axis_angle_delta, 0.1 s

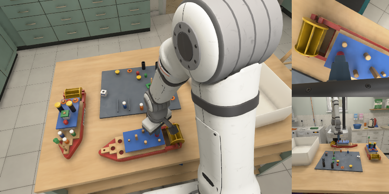R 387 78 108, 0 0 -100, -52 86 0, 0. Base. Camera 49 156 796, 60 -8 -79, -18 -98 -5

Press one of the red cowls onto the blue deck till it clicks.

position: 0.0 0.0 -0.6
base: 0.0 0.0 0.0
